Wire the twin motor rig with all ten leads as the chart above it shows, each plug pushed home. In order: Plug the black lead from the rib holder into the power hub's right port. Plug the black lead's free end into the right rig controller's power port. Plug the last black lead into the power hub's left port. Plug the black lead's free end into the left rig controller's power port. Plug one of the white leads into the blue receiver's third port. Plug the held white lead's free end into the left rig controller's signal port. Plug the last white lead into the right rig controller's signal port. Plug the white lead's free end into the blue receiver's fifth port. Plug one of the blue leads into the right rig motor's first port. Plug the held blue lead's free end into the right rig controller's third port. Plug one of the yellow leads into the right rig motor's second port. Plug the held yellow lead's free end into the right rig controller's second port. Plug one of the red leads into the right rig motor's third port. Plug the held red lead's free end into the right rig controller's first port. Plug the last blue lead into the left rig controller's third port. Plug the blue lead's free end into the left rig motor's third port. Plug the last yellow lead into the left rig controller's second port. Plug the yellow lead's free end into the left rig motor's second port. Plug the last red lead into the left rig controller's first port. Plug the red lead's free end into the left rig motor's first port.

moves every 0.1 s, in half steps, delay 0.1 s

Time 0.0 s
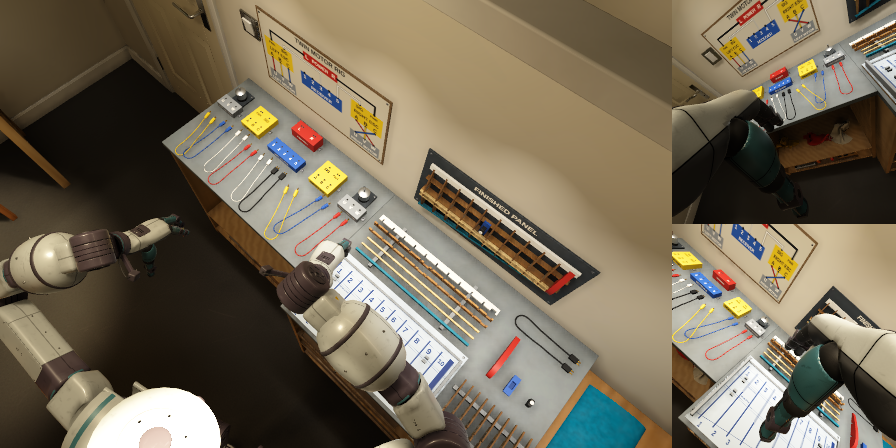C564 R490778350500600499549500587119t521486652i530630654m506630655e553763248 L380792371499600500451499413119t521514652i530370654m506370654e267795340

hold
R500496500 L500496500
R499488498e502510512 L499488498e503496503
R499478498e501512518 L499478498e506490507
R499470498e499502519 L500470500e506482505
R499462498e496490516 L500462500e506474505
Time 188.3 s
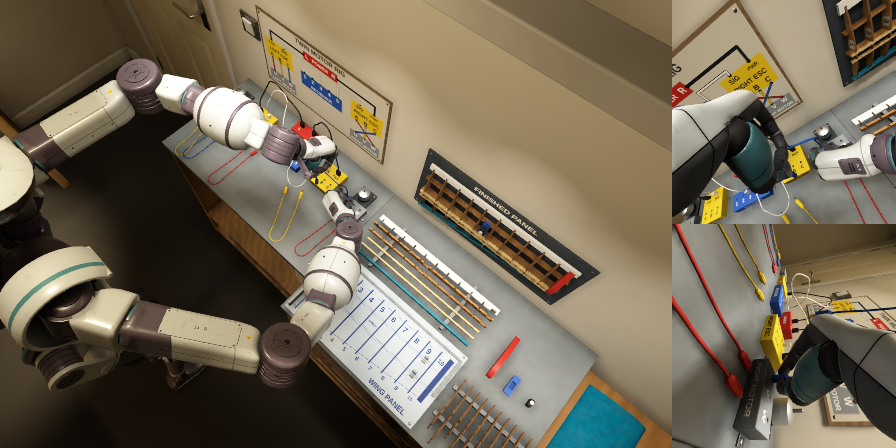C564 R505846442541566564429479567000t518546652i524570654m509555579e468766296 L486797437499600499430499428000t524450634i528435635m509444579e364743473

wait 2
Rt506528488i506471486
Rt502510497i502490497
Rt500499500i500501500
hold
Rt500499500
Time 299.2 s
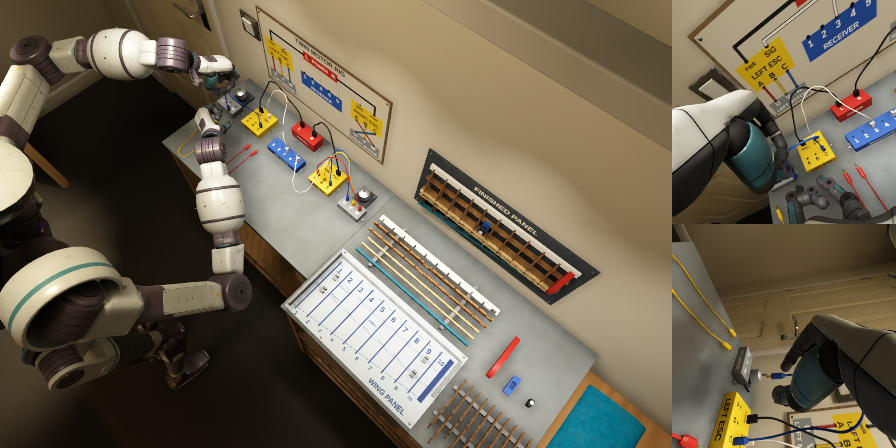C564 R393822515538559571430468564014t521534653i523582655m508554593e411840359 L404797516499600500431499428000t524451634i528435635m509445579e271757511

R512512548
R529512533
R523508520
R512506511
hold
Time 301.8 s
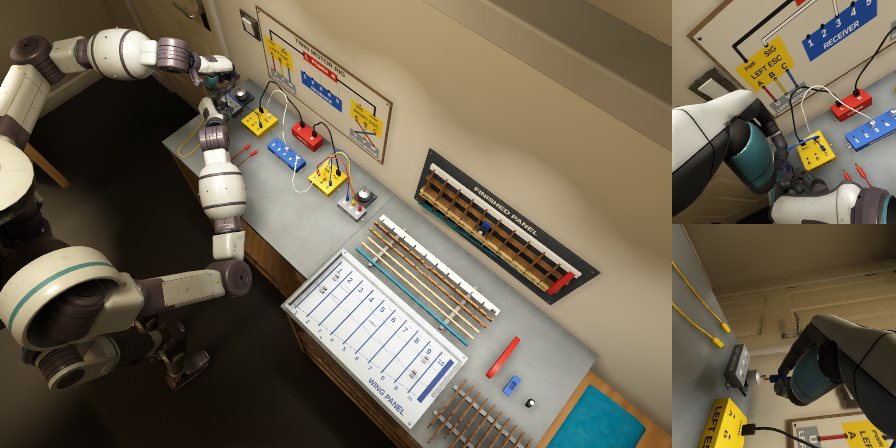C564 R396825524538559571430468564000t521544653i525571655m508554584e412837365 L404798516499600500431499428000t524451634i528435635m509445579e271757511

hold
Rm500500496
hold
Rm500501498
hold
Lt502491494i502507495m500500503
Lt501502497i500496498m500502508
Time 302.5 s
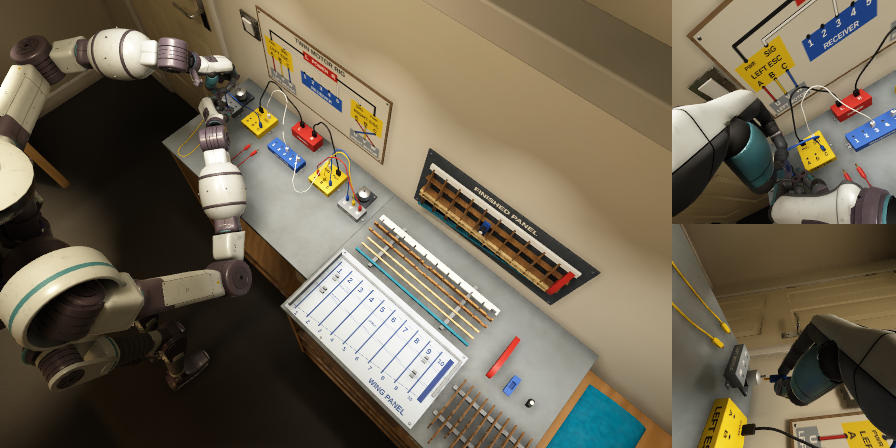C564 R396825524538559571430468564000t521544653i525571655m509555579e412837365 L404798516499600500431499428000t524451634i528435635m509445579e271757511

Lt500509499i498489500m500501509
Lt500511500i498488501m500500508
Lm500499507
Lt500504501
hold
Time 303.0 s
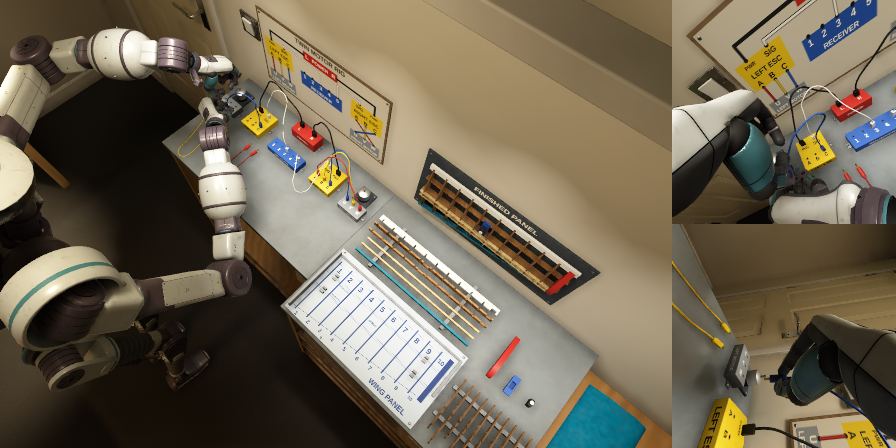C564 R396825524538559571430468564000t521544653i525571655m509555579e412837365 L404798516499600500431499428006t524461633i527423636m509446591e271757511

hold
hold
L500498500
L497484503
R499502502t502509497m500501500 L493466504
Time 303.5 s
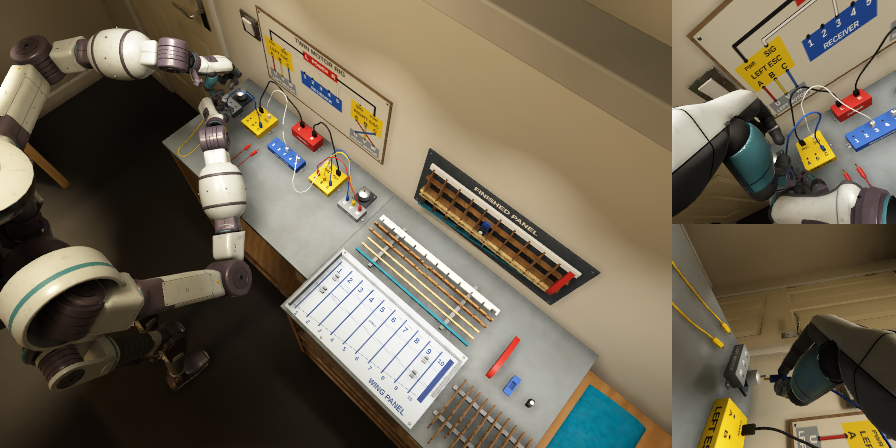C564 R396825524538559571430468564000t521544653i525571655m509555579e412837365 L404797516499600500431499428007t524462634i527422636m509445593e271756511

R490508509495500497500 L486448508500504500500
R481516520490500495500 L476442509498510501500
R472524538483500491500 L455448516498520501500
R470532555480500489500 L437460521500530500500
R487530569485502492500 L430472523500536500500
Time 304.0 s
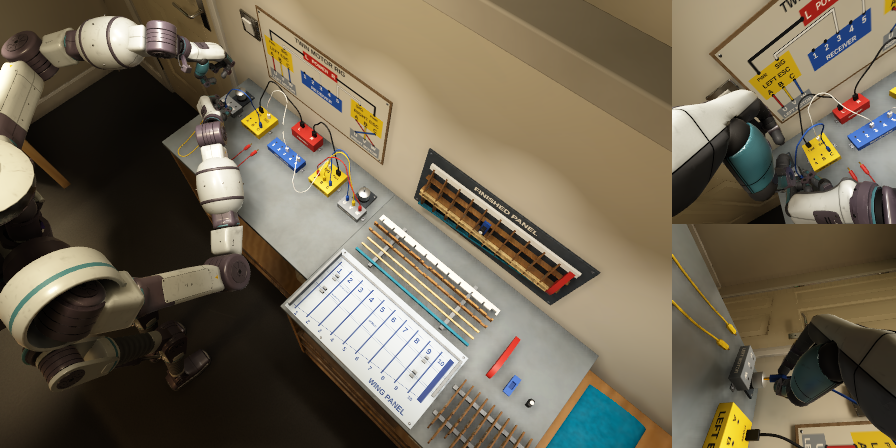C564 R392829529541564566428478566000t522544653i525571655m509556579e409833375 L397784519499600500424499435007t524462634i527422636m509445593e261752511

R507530571 L429478521498538499500e417488487
R520528554 L430482519498538499500
R523530535 L430480517498538501500
R519528521 L430480517498538501500
R513524515 L430480519498538501500
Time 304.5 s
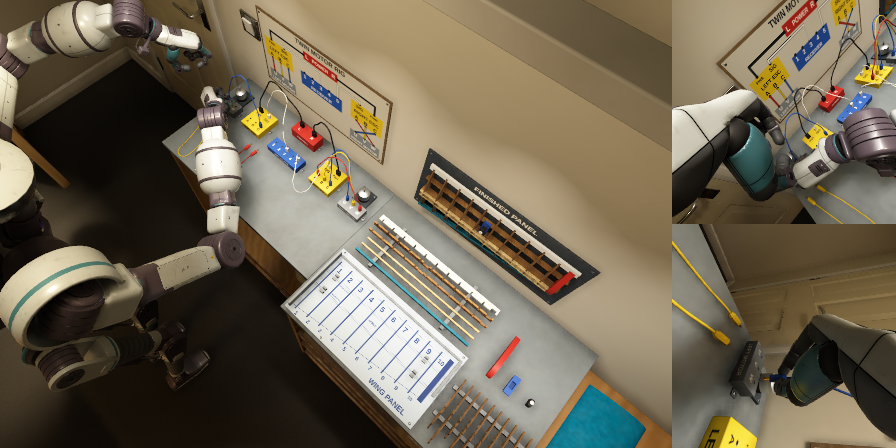C564 R395838544543566562428483568000t522544653i525571655m509556579e407828385 L378778524499600500406499466007t524462634i527422636m509445593e241750506

R507514508 L431482521498536501500
L435484519498534501500
L446486514498528501500
L461490510498522501500
R502500499 L481494506
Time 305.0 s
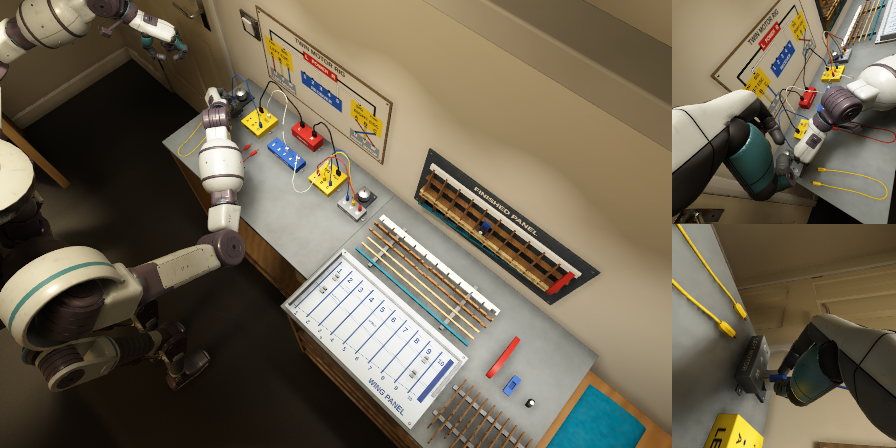C564 R396840545543566562428482568000t522544653i525571655m509556579e407827385 L361773529499600500400499495007t524462634i527422636m509445593e230749503

hold
hold
hold
hold
L498500501
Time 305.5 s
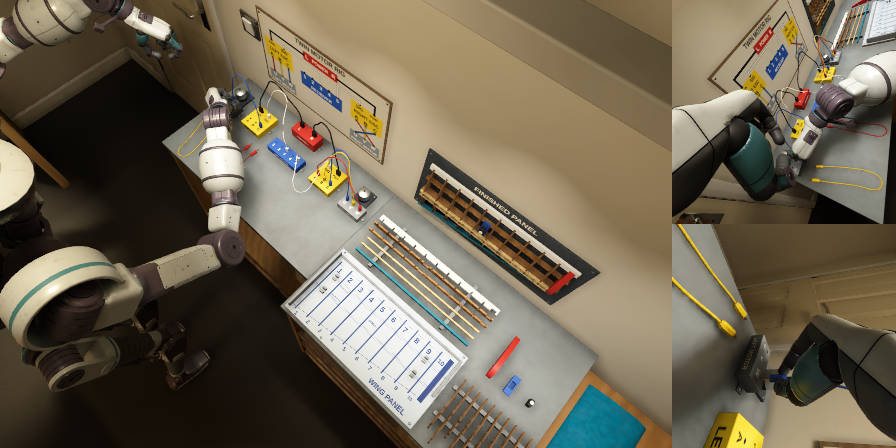C564 R396840545543565562428482568000t522544653i525571655m509556579e407827385 L360773529499600499400499498007t524462634i527422636m509445593e230749503

hold
R498502501
R498504501
R498506501
R498506501
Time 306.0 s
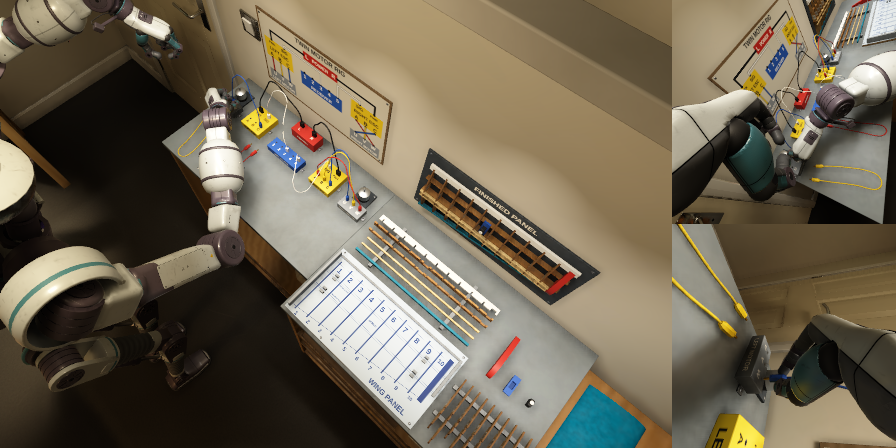C564 R396841545543565562428482568000t522544653i525571655m509556579e406828385 L360773529499600499400499498007t524462634i527422636m509445593e230749503

R500510500
R502514499
hold
R502506499
hold
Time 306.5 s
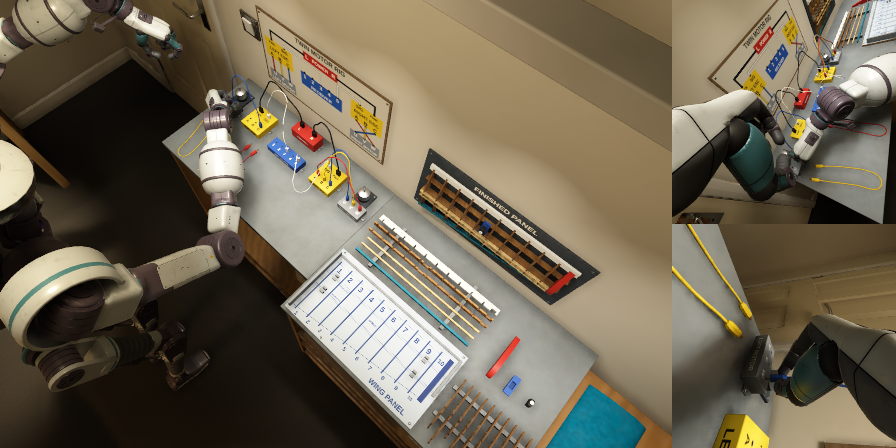C564 R396843545543565563428482567000t522544653i525571655m509556579e406828385 L359773529499600499400499498007t524462634i527422636m509445593e230749503

hold
Rt502513496i502487495
Rt504525491i504475489m500499502
R502504499t506537483i507463481
Rt506538482m500500501
R502506499i508463481m500501499
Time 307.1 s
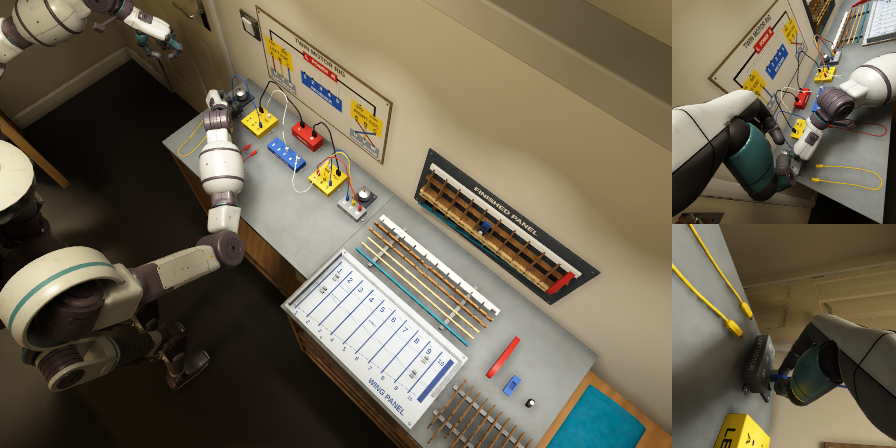C564 R396843545543565563428482567000t522545652i524570654m509555580e406828385 L359773529499600499400499498007t524462634i527422636m509445593e230749503

R502508499
R504512499i508463480
R504514499
R506518498
R506522498
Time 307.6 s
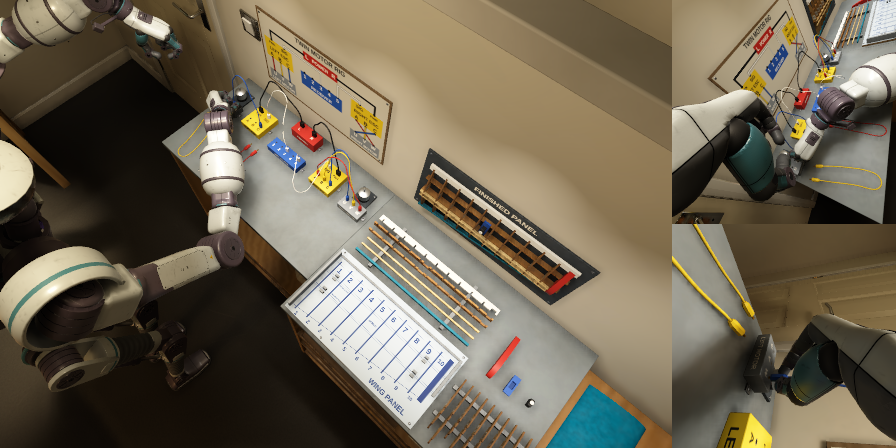C564 R396844545543565563428482567000t521546652i524571654m509556579e406828384 L359773529499600499400499498007t524462634i527422636m509445593e230749502

R506524498
R508520498
R509520495
R508520498
R506520498496500499500
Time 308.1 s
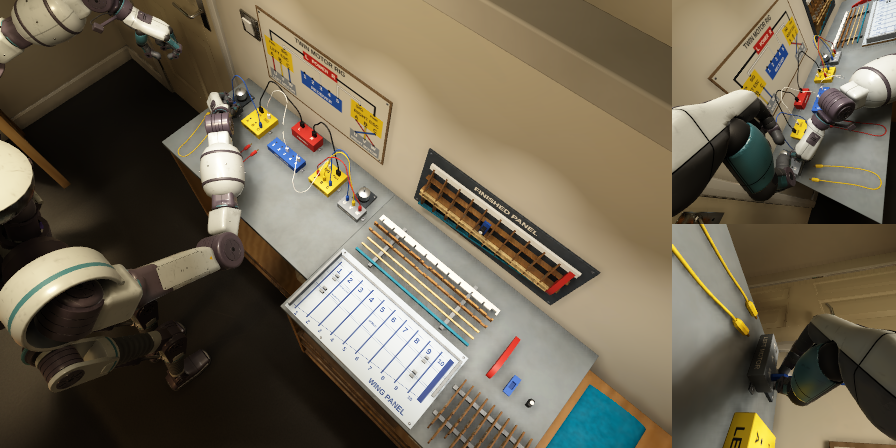C564 R396845545542565563428481567000t521548652i524572655m509556579e406829384 L359773529499600499400499498007t524462634i527422636m509445593e230749502

R502518501
R501510502
R501504502
R501502502
hold
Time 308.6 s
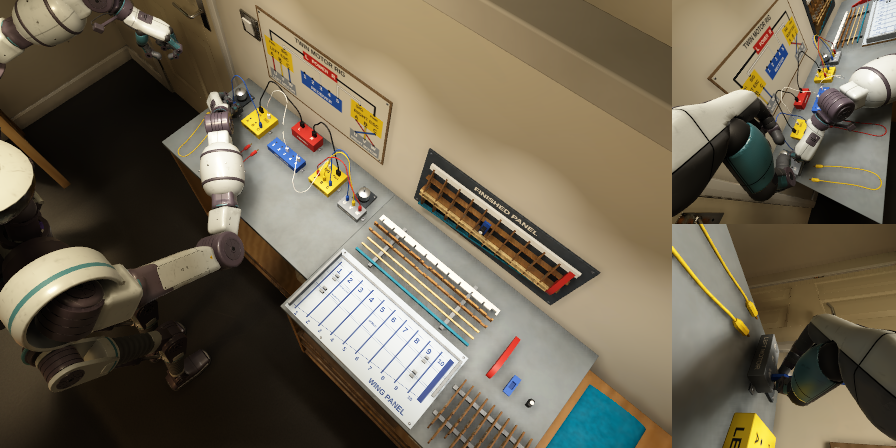C564 R396845545542566562428482567000t521547652i524572655m509556579e406828385 L360773529499600499400499498007t524462634i527422636m509445593e230749503

hold
Rt504518493i504479492
Rt499500500i500499500
Rt500499500i500501500
hold
Rt501500499i500500499
Rt501499500i500500499
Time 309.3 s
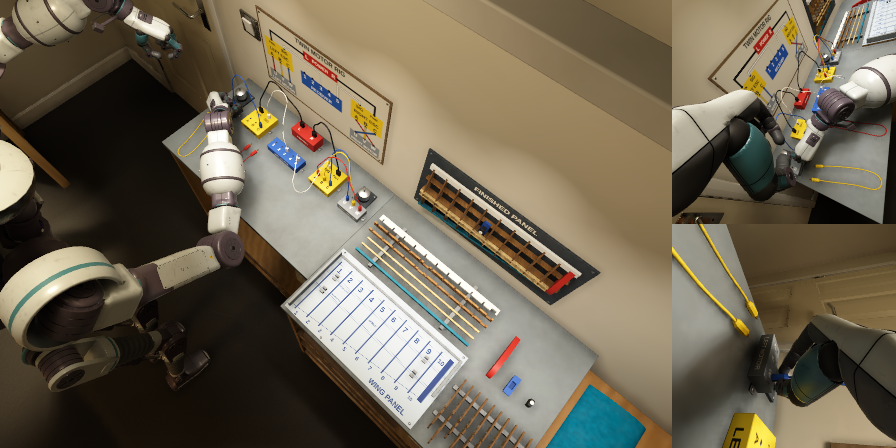C564 R396846545543566562428483567000t520545652i524574655m509556579e406828385 L359773529499600499400499498007t524462634i527422636m509445593e230749503

Rt501495500i499504500m500500501
Rt501489501i499509500m500500502
Ri499509500m500497506
Rt500494501i499504500m499498510
Rm499499509
